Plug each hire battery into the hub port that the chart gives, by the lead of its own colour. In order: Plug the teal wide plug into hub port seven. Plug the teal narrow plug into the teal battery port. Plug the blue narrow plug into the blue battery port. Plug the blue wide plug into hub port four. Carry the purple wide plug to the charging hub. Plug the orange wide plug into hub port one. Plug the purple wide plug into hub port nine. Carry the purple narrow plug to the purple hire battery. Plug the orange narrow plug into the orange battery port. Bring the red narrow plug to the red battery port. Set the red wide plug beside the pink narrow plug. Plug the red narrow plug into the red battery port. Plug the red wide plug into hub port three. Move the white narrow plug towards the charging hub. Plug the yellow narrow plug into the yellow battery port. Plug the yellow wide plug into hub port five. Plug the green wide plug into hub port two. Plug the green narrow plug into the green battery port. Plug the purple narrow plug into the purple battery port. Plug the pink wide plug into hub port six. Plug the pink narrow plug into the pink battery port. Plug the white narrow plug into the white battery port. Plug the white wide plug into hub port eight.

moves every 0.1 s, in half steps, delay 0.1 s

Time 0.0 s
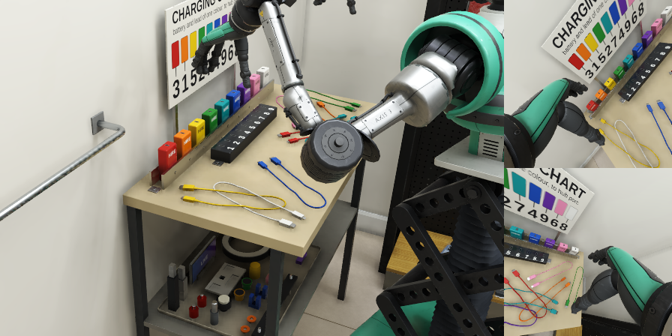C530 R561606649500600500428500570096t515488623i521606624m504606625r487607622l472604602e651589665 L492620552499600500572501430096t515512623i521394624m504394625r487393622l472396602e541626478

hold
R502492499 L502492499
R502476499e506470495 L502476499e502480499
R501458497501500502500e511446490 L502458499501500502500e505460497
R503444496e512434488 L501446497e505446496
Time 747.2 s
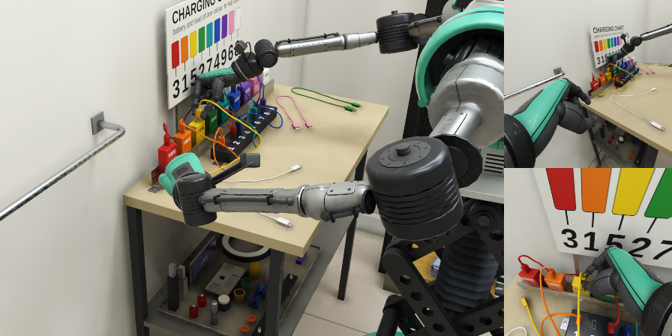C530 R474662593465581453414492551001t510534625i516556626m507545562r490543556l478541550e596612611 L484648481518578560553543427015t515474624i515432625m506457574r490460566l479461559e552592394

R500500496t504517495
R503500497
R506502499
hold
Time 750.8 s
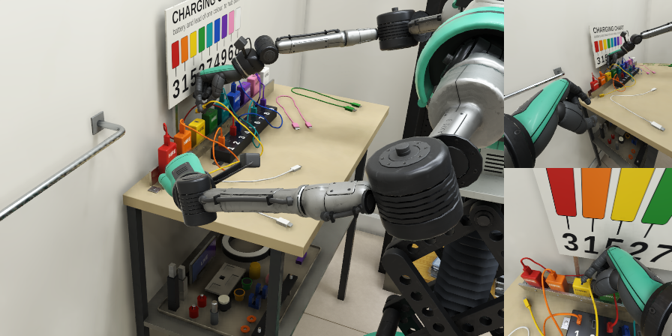C530 R475659593465581453414493551000t495545619i519540621m507544565r490542558l478541552e596611612 L484648481518578560553543427015t515474624i515432625m506457574r490460566l479461559e552592394

R500482500502500499500t520504502i499503501l500500499
R500464500505500498500t520502503i499504502r499501499
R503440497512500493500
R509426490517500488500t520502503i499505502
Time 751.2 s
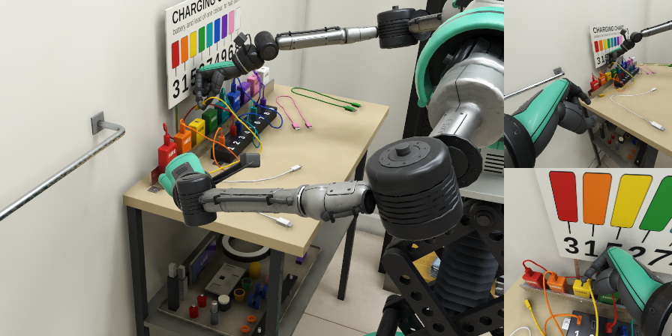C530 R475656593466582454414493551000t495545619i519540621m507545564r490542557l478541551e596609613 L483648481518578560553543427015t515474624i515432625m506457574r490460566l479461559e552592394

R521438478522500486500i499504502m500499501r500499501l501500501
R535464465525500482500t520503502i499503501
R550492454531500480500t520504502e496478506
R559512446532498479500t520506501i500501500m500501499r500501499l500500499e495482502
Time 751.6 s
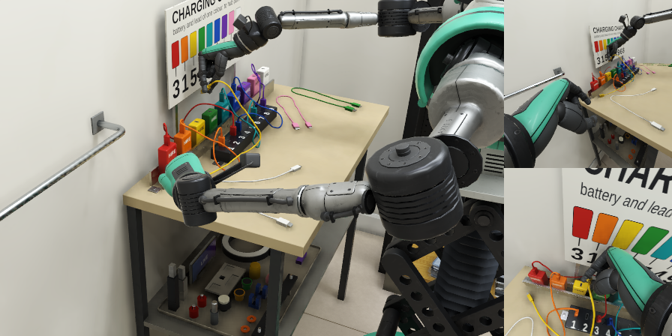C530 R478645590473590465414493550000t495544620i518542622m507544564r490542557l478541552e595603615 L484648481518578560553543427015t515474624i515432625m506457574r490460566l479461559e552592394

R563522440534498478500i500500501
R560522439534498478500t520507501m500501498
R556524443534498478500r500500499
R547524447534498478500t520501504i499507503
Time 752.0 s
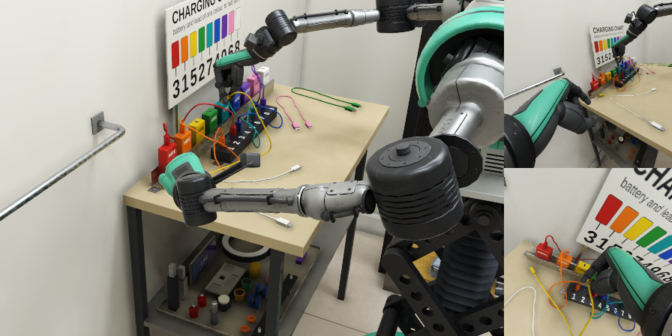C530 R492647578488599490412494548000t495545619i519541622m507545563r490543557l478541551e593601615 L484648481518578560553543427015t515474624i515432625m506457574r490460566l479461559e552592394

R538524448536498478500m499499504r500499503l501499503
R533524451536500478500t520500504i498508503m499498506r500498505l501499504
R530524454534498478500t519501504i498505502m500499508r500498506l501499505e450494452
R528526455535498480500t516514498i501488495m500500504r500499503e451494447
